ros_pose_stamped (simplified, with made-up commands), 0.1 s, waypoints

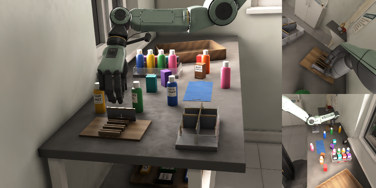R 673 270 96, 0 0 -100, 11 99 0, 17, tips 20 38 149, 30 74 150, 8 74 150, -13 48 80. Base. Camera 393 1310 482, 18 -92 -34, -98 -17 -6
pose: {position: {x: 0.6728, y: 0.2700, z: 0.0960}, orientation: {x: 0.054, y: 0.999, z: 0.001, w: 0.002}}
gripper: {position: 0.0168}
thumb: {thumb_x: 0.0195, thumb_y: 0.0381, thumb_z: 0.1490}
index: {index_x: 0.0304, index_y: 0.0737, index_z: 0.1503}
middle: {middle_x: 0.0078, middle_y: 0.0743, middle_z: 0.1504}
ring: {ring_x: -0.0134, ring_y: 0.0482, ring_z: 0.0798}
base: {forward: 0.0000, left: 0.0000, turn_left: 0.000}

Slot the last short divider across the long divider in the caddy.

pose: {position: {x: 0.6875, y: 0.2662, z: 0.0935}, orientation: {x: 0.051, y: 0.999, z: 0.007, w: 0.018}}
gripper: {position: 0.0173}
thumb: {thumb_x: 0.0195, thumb_y: 0.0380, thumb_z: 0.1490}
index: {index_x: 0.0313, index_y: 0.0738, index_z: 0.1503}
middle: {middle_x: 0.0077, middle_y: 0.0741, middle_z: 0.1504}
ring: {ring_x: -0.0134, ring_y: 0.0482, ring_z: 0.0799}
